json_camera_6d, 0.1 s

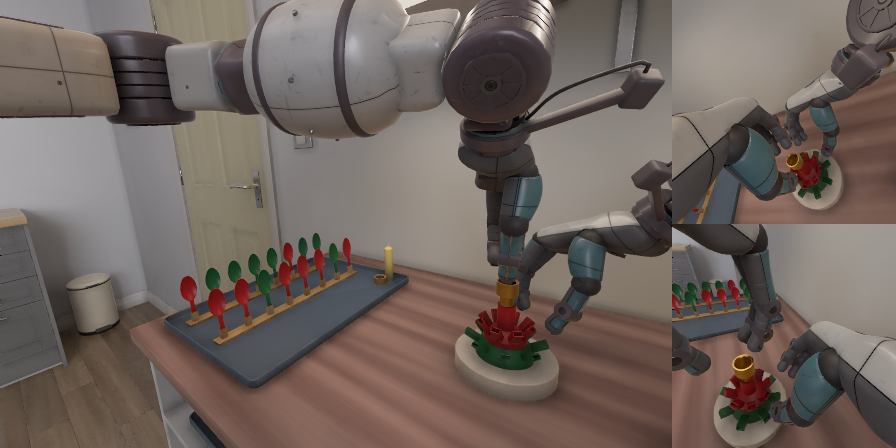R 290 120 476, -40 90 16, -13 -23 96, 49, tips 18 22 153, 34 90 154, 9 91 154. L 221 46 424, 7 97 23, -40 24 -89, 38, tips 22 -29 153, 34 -87 154, 9 -87 155. Base. Camera 323, -7 -97 -23
{"right": {"position": [0.290, 0.120, 0.476], "rotation": [-0.906, -0.366, -0.211, -0.131, -0.230, 0.964], "gripper": 0.049, "thumb": [0.018, 0.022, 0.153], "index": [0.034, 0.090, 0.154], "middle": [0.009, 0.091, 0.154]}, "left": {"position": [0.221, 0.046, 0.424], "rotation": [0.914, 0.029, -0.404, -0.399, 0.237, -0.886], "gripper": 0.038, "thumb": [0.022, -0.029, 0.153], "index": [0.034, -0.087, 0.154], "middle": [0.009, -0.087, 0.155]}, "base": [0.000, 0.000, 0.000]}

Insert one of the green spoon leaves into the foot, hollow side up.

{"right": {"position": [0.268, 0.076, 0.457], "rotation": [-0.957, -0.161, -0.241, -0.202, -0.230, 0.952], "gripper": 0.045, "thumb": [0.021, 0.025, 0.153], "index": [0.034, 0.090, 0.154], "middle": [0.009, 0.091, 0.154]}, "left": {"position": [0.179, 0.036, 0.402], "rotation": [0.955, 0.001, -0.296, -0.288, 0.240, -0.927], "gripper": 0.038, "thumb": [0.022, -0.029, 0.153], "index": [0.034, -0.087, 0.154], "middle": [0.009, -0.087, 0.155]}, "base": [0.000, 0.000, 0.000]}
